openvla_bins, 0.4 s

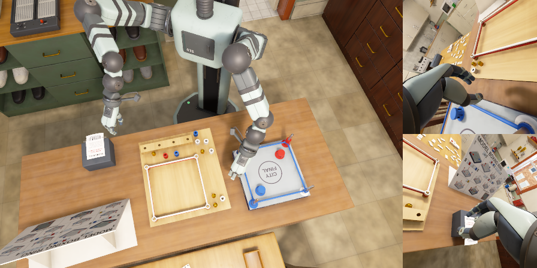R -331 -25 1046, 1 41 91, -38 85 -37, 18, tips 13 18 104, 13 61 105, 5 36 62, -8 34 56. L 137 146 1067, 0 41 91, 47 -81 36, 32, tips 13 -17 104, 20 -62 105, 6 -62 105, -8 -34 55. Base. Camera 1137, -1 -40 -92

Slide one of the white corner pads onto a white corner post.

127 128 128 128 128 128 59 128 128 128 128 128 128 128 128 128 128 128 128 80 87 168 130 130 130 102 128 128 128 128 128 128 128 128 128 128 128 128 128 128 128
